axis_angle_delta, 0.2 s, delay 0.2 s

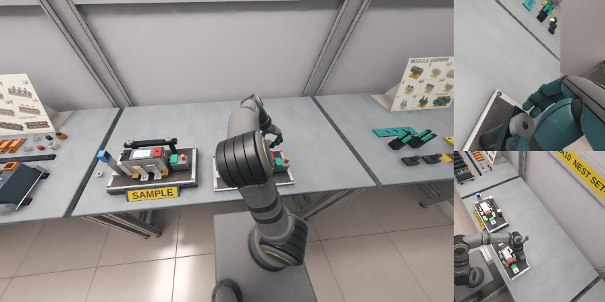R 437 -81 120, 1 2 -100, -23 -97 -2, 38, tips 13 14 104, 18 65 105, 3 65 106. Base. Head -6 53. Camera 14 152 632, 60 -6 -80, -10 -100 0

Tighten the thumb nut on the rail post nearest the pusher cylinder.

position: 0.0 0.3 -0.2; rotation: -0.01 -0.01 1.00 46.4; gripper: 3.8; thumb: 0.0 -0.1 0.0; index: 0.0 0.0 0.0
